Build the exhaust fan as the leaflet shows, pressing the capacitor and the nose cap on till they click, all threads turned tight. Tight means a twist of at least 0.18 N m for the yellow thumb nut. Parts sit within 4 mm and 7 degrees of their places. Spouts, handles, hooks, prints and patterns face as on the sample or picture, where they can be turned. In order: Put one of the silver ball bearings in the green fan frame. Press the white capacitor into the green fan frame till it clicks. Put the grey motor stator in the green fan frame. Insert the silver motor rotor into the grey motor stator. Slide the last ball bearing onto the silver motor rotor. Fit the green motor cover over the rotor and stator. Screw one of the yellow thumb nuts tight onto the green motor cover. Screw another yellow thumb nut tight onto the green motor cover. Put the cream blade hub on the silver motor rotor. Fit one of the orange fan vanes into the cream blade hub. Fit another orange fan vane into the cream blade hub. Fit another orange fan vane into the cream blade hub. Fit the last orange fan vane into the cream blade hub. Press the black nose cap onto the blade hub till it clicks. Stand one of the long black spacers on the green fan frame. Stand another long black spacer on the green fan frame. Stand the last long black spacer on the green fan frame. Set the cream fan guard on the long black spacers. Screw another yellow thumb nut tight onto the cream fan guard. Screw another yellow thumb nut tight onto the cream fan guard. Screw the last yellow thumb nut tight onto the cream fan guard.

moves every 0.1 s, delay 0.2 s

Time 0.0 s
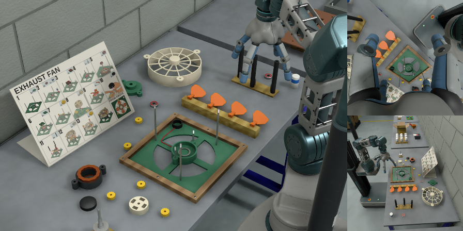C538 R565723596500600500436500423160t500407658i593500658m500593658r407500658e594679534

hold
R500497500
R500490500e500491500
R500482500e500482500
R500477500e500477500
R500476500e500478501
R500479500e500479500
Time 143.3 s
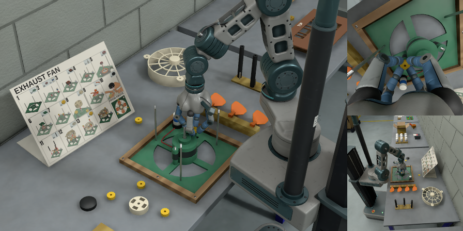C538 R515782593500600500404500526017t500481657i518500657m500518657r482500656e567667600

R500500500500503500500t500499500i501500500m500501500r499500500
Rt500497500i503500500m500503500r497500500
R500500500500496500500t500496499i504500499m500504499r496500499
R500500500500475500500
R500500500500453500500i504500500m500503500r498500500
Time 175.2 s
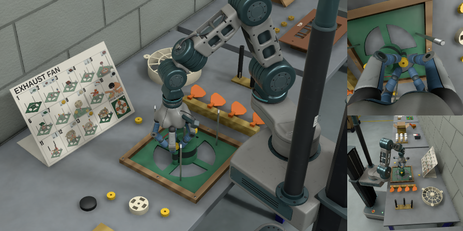C538 R498781572500600500400500503032t500474658i524500657m500524657r475500658e551670591

R511500506i501500500r502500499
R504500511r503500499
R498501513t500499500r501500500
R492501508t500499500
R489501502i499500500
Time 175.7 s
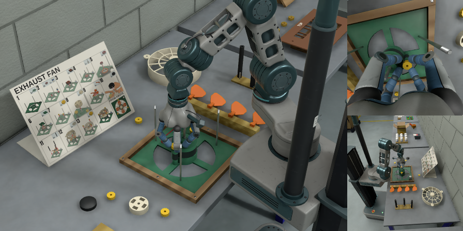C538 R501781574500600500400500503031t500476658i525500657m500526658r478500656e554670592

R490500495
R495500490i496500499
R502500489
R508500491t500503499i499500500
R511500499
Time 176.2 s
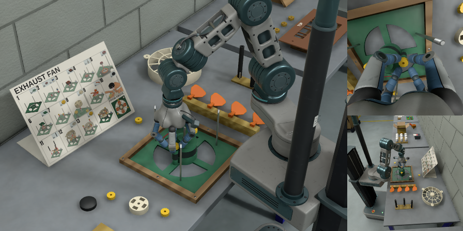C538 R498781572500600500400500503032t500473658i525500657m500524657r476500658e551670591

R511500506t500501500r502500499
R505500510
R498500512
R492500509
R488500503r497500501
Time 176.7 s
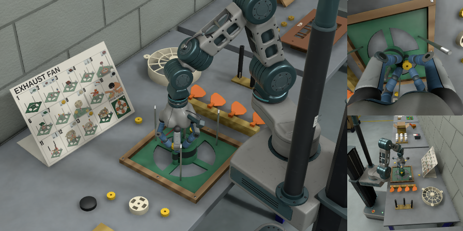C538 R502781573500600500400500503032t500476658i524500658m500527658r477500657e554669592

R490500495
R495500489r499500500
R502500488
R508500491t500502499
R511500499t500502499
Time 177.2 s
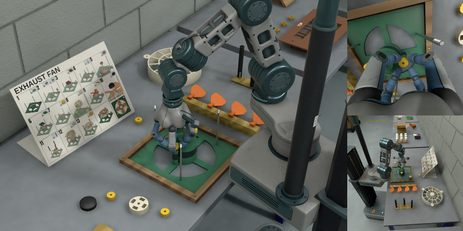C538 R498781572500600500400500503032t500474658i525500658m500524657r475500657e551670591

R511500506
R504500511r503500500
R499500513
R498501509
Rr497500501
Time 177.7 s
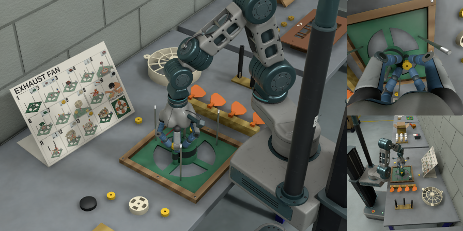C538 R502781573500600500400500503031t500476657i525500658m500526658r477500657e554669592

R500501502r496500501
Rr495500501
R500501501500499500500t500497500i500500499m500502500r492500502
R498501497500492500500r491500502
R496501494500482500500t500499500i498500499m500501500r493500502
R496501494500465500500m500499500r497500501
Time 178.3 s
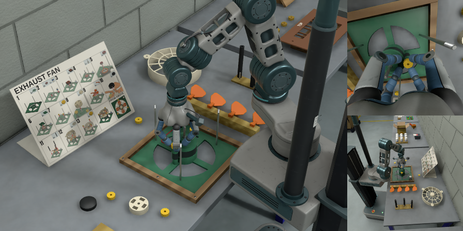C538 R501781574500600500400500501032t500475657i527500658m500526658r476500657e554669593

R498502497500454500500t500506500i495500500m500495500r507500500
R500502499500465500500t500505500m500495500r512500499
R500501500500487500500t500505500i495500500m500495500r507500499
R500500500501519500500t500505500i495500500m500495500r507500499
R500500500500545500500t500501500i495500500m500495500r501500500
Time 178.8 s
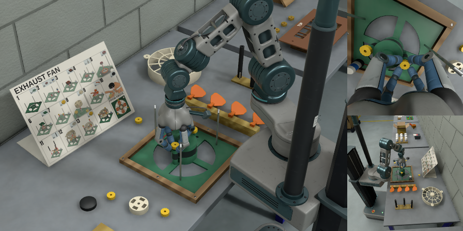C538 R500782573500600500415500447025t500478657i522500657m500522658r478500658e552670591

R500500499500558500500t500503499i496500498m500496498r506500498
R500500500500556500500t500503498i496500497m500495497r507500497e501503501
R500500500500536500500t500501499i499500499m500499499r502500499
R500500500500510500500t500499500i502500500m500502500r498500500
R500500499500478500500t500496500i504500500m500504500r496500500
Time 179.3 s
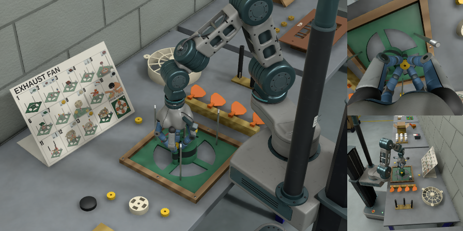C538 R500782573500600500403500524021t500480658i520500657m500520658r480500658e552670591

R500500499500453500500t500495500i506500500m500506500r494500500
R501500500500442500500t500495500m500505500
R500500501500444500500t500505500i495500500m500495500r506500499
R500500500500464500500t500505500i495500500m500494500r507500499
R500500500500490500500t500506500i495500500
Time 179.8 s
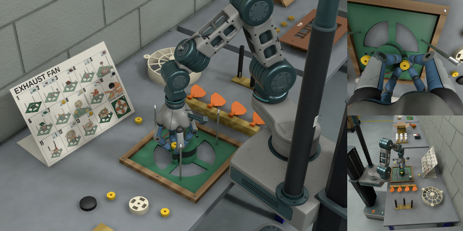C538 R500782572500600500407500464032t500474658i525500657m500526658r474500658e552670591

R500500500500522500500t500501500i495500500m500495500r501500500
R500500500500547500500t500504498i496500498m500495498r505500498
R500500500500558500500t500507496i492500495m500491495r510500495
R500500500500556500500t500506497i493500496m500492496r509500496
R500500500500536500500t500501500i498500500m500498499r502500499
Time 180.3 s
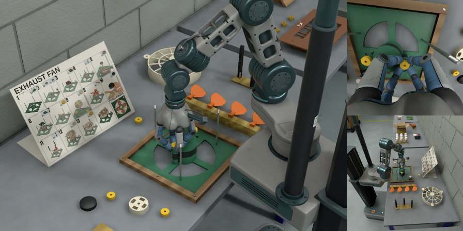C538 R500782573500600500401500486021t500480658i519500657m500519658r479500658e552670591

R500499500500510500500t500498501i502500501m500502501r498500501
R500499500500478500500t500495501i504500501m500504501r495500501
R500500500500453500500t500494500i506500500m500506500r494500500
R501500500500442500500m500506500
R500500500500444500500t500506499i495500500m500494499r506500499
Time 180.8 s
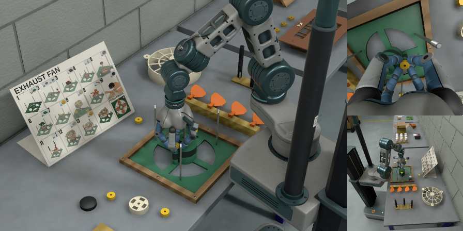C538 R500782573500600500400500495028t500476658i522500658m500523658r476500658e552670591

R500500500500464500500t500506500i495500500m500494500r506500500
R500500500500490500500t500506500i495500500
R500500500500522500500t500501500i496500500m500496500r505500500
R500500500500547500500t500504498i494500497m500494497r505500497
R500500500500559500500t500507496i489500495m500488494r511500494e501503501
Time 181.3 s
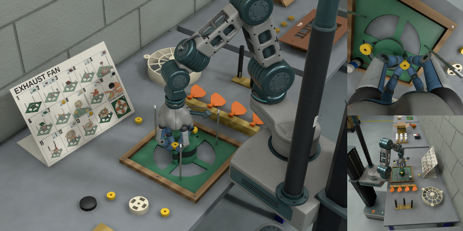C538 R500782573500600500414500449021t500480658i520500658m500520658r479500658e552670591

R500500500500556500500i490500495m500489495r510500495
R501500500500536500500t500502499i497500499m500497499r503500499
R500500500500510500500t500498501i502500501m500502501r498500501
R501499500500478500500t500495501i504500501m500504501r496500501
R501500500499453500500t500494500i506500500m500506500r494500500
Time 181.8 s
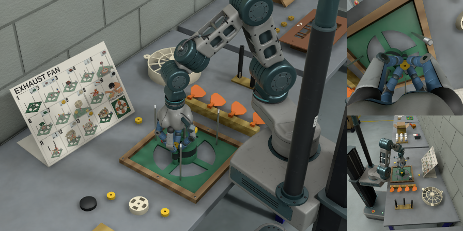C538 R500782573500600500404500528020t500480657i519500658m500519658r480500658e552670591

R500500500500442500500i507500500m500507499
R499500500500444500500t500506500i495500500m500495499r506500500
R500500500500464500500t500505500i494500499r506500499
R500500500500490500500t500505500m500494500r506500500
R500500500500522500500t500502499i497500499m500497499r503500499
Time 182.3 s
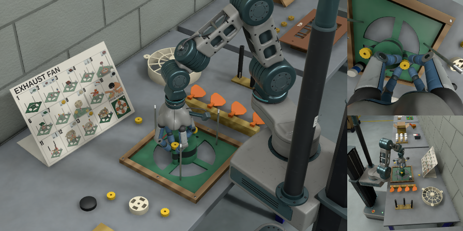C538 R500782573500600500416500446023t500479658i521500658m500521658r479500658e552670591

R500500500500547500500t500505497i493500496m500494496r508500496
R500500500500558500500t500508496i488500494m500489494r513500494
R500500500500556500500t500507497i489500495m500490495r511500495
R500499500500536500500t500502500i497500499m500497499r503500499
R500499500500510500500t500498501i502500501m500502501r498500501
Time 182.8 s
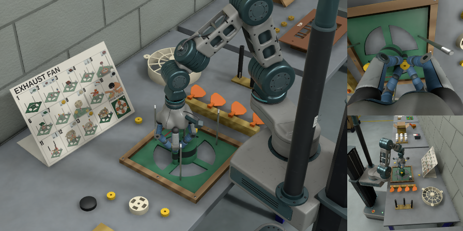C538 R500782573500600500400500507019t500481657i518500657m500519657r480500657e552670591

R501499500500478500500t500496501i504500501m500504501r496500501
R501500500500454500500t500494500i506500500m500506500r494500500
R500500500500442500500
R500500500500444500500t500506499i495500499m500494499r507500499
R500500500500464500500t500506500i495500500m500494500r507500500
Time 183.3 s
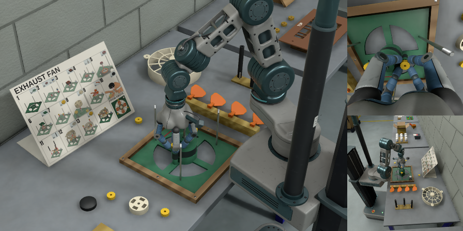C538 R500782573500600500401500485029t500476658i523500658m500523658r476500658e552670591

R500500500500490500500i495500500
R500500500500522500500i499500500m500499500r502500499
R500500499500547500500t500504498i494500497m500493497r508500496e501503501
R500500500500558500500t500508496i488500494m500487494r514500493
R500500500500556500500t500510495i486500493m500485492r516500492
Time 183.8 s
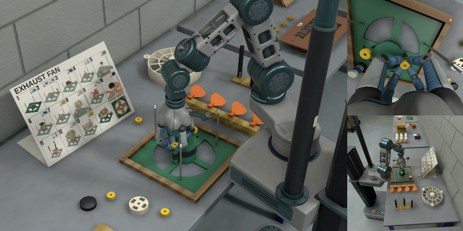C538 R500782573500600500406500465021t500480658i520500658m500520658r480500658e552670591

R500500500500536500500
R500499500500514500500i487500493r515500492
Rt500507496i489500494m500489494r513500493
Rt500505497i492500496m500491495r510500495
hold
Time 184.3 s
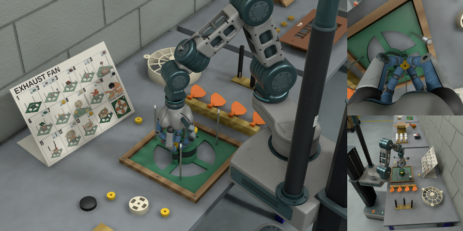C538 R500782573500600500404500529018t500481657i518500657m500518657r481500657e552670591

hold
hold
R500498499
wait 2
Rt500503499i496500498m500495498r505500498
R500498499500496500500t500501500i501500500m500501500r501500500
R500498499500476500500t500498500i502500500m500502500r498500500
R500499500500454500500t500496500i504500500m500504500r496500500
R500500500500442500500r497500499
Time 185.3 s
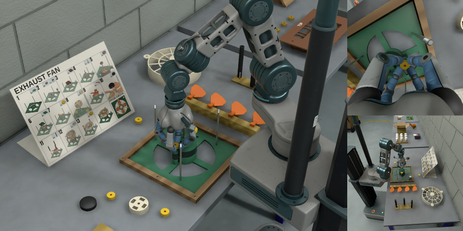C538 R500782573500600500403500523021t500480657i519500657m500520657r479500658e552670591

R500500500500444500500t500499500i497500500m500495500r502500499
R501500500500464500500t500499500i496500500m500496500r501500499
R501500501500490499500i496500501m500495500
R500500501500522499500i501500500m500499499r501500499
R500500500500547500500t500504499i495500498m500494497r507500498
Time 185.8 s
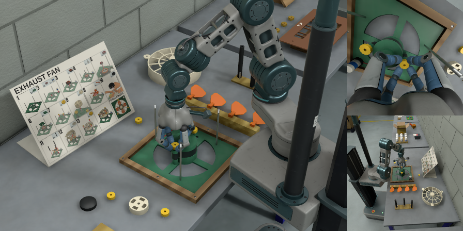C538 R500781572500600500416500445024t500476657i519500657m500519657r478500657e552670591

R500500500500558500500t500508497i489500494m500488494r512500495
R501500501500556500500t500509496i487500493m500486493r514500494
R501500501500537500500t500505498i492500496m500491496r510500496
R501500501500511500500t500499500i501500499m500501499r501500499
R501500500500478500500t500496502i507500501m500507501r496500501
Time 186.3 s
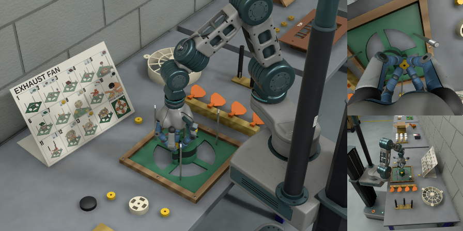C538 R500781572500600500403500524019t500479656i518500656m500518657r479500657e552670591

R501500500500452500500t500495502i507500501m500508501r495500501
R500500499500441500500t500496501i506500501m500507501r495500501
R500500500500444500500t500505500i496500500m500496500r504500500
R500500500500464500500t500506500i495500500m500495500r505500500
R500500500500490500500m500494500
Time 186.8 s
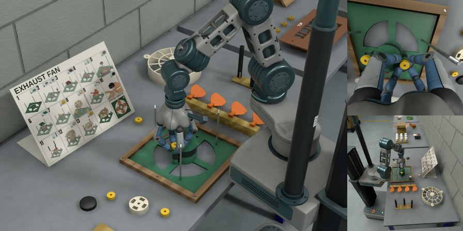C538 R500782572500600500407500464032t500474658i525500657m500526658r475500658e552670591

R500499500500522500500t500501500i495500500m500495500r505500500
R500500500500547500500t500503498i497500498m500496498r504500498e503503502
R500500500500558500500t500507497i493500496m500493496r508500496
R500500500500556500500t500506497
R500500499500536500500t500501500i498500500m500498500r502500500
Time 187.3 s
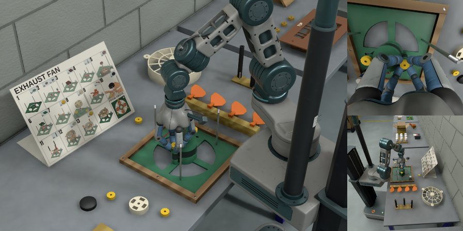C538 R500782573500600500401500486021t500480658i520500657m500519658r480500658e552670591

R500499499500511500500t500497501i502500501m500502501r498500501
R500499500500478500500t500495501i504500501m500504501r496500501
R500500500500453500500t500494500i506500500m500505500r495500500
R500500500500442500500m500505499r495500499
R500500500500444500500t500507499i495500500m500494499r507500499
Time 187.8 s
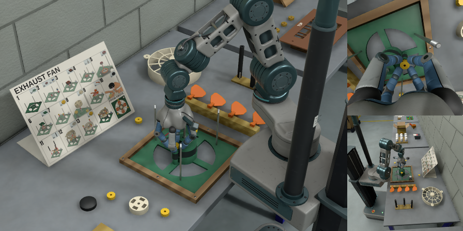C538 R500781573500600500400500506026t500477658i521500658m500522658r477500658e552670591

R500500500500464500500t500506499i495500500m500494499r507500499
R500500500500490500500t500506500i495500500m500495500r506500500
R500500500500522500500t500501499i499500499r502500499
R500500500500547500500t500505498i494500497m500494497r507500496
R500500500500558500500t500508496i489500495m500489495r512500494
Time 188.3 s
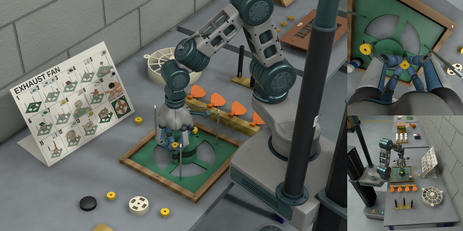C538 R500781573500600500414500450021t500479658i520500658m500520658r479500658e552670591

R500500500500556500500t500507497i490500495m500490495r511500495
R500499499500536500500t500502499i498500499m500497499r503500499
R501499499500510500500t500498501i503500501m500502501r498500501
R501500500500478500500t500495501i505500501m500505501r496500501
R500500500500453500500t500494500i506500500m500506500r495500500
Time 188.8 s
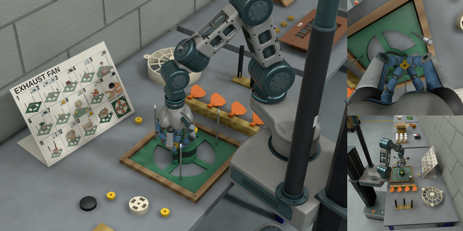C538 R500782573500600500404500528020t500480657i519500657m500519657r480500658e552670591

R500500500500442500500t500496500m500504500
R500500500500444500500t500506499i495500500m500494499r507500499
R500500500500464500500t500505500i496500501m500495500r506500500
R500500500500490500500t500505500m500495500r506500500
R500500500500522500500t500501500i499500500m500499500r502500499
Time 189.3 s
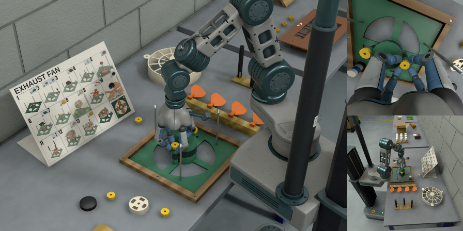C538 R500782573500600500414500449024t500478657i522500657m500521657r478500658e552670591

R500500500500547500500t500504498i494500497m500494497r507500496
R500500500500558500500t500508496i488500494m500488494r513500493e501502501
R500500499500556500500t500507497i489500495m500489495r512500495
R501499499500536500500t500502499i498500499m500497499r503500499
R500499499500510500500t500498501i503500501m500502501r498500501
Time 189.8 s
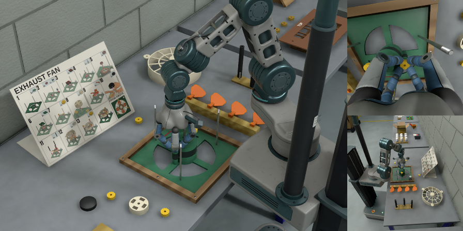C538 R500782573500600500401500517019t500481657i519500657m500519657r481500657e552670591

R500499499499478500500t500495501i505500501m500505501r496500501
R501500500499453500500t500494500i507500500m500506500r494500500
R500500500500442500500i505500500m500505500
R500500500500444500500t500506500i495500500m500494500r507500499
R500500500500464500500t500505500i495500500m500494500r507500499
